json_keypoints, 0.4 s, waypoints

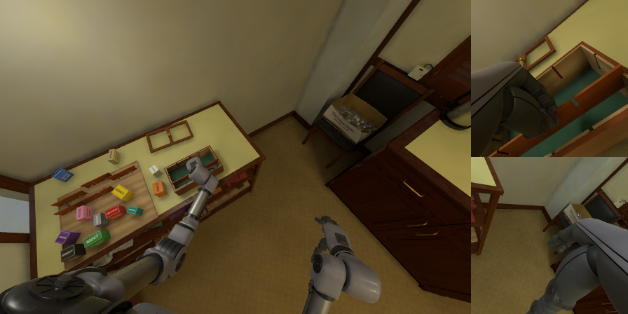R 350 -270 1103, 0 0 -100, 100 0 0, 96, tips 15 -12 123, 26 105 124, 5 106 125, -16 106 122, -40 102 103. L 503 340 944, 5 4 -100, -65 -76 -7, 0, tips 15 -41 124, 21 -54 125, 5 -53 124, -12 -43 55, -28 -40 51. Base. Camera 221 22 1783, 44 16 -88, 34 -94 0
{"right": {"points": [350.1, -270.1, 1222.8, 291.9, -270.1, 1102.8, 407.9, -270.0, 1102.7], "thumb": [15.0, -12.0, 123.1], "index": [25.9, 105.4, 124.4], "middle": [5.0, 106.2, 125.3], "ring": [-16.1, 106.2, 121.7], "little": [-39.7, 102.0, 103.2]}, "left": {"points": [496.7, 334.9, 1063.4, 496.5, 332.7, 943.0, 509.4, 347.8, 944.3], "thumb": [15.0, -41.0, 123.6], "index": [21.0, -53.5, 125.4], "middle": [5.0, -53.3, 124.4], "ring": [-11.8, -42.7, 55.5], "little": [-27.7, -39.9, 50.9]}, "base": [0.0, 0.0, 0.000]}

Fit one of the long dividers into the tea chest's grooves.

{"right": {"points": [350.1, -269.9, 1222.8, 292.0, -269.9, 1102.9, 408.0, -270.1, 1102.7], "thumb": [15.0, -11.9, 123.1]}, "left": {"points": [496.3, 334.9, 1060.7, 496.1, 332.7, 940.3, 509.0, 347.9, 941.6], "thumb": [21.4, -77.1, 102.6], "index": [19.0, -30.6, 113.5], "middle": [5.0, -36.5, 113.7], "ring": [-11.7, -42.7, 55.4], "little": [-27.3, -39.2, 51.4]}}
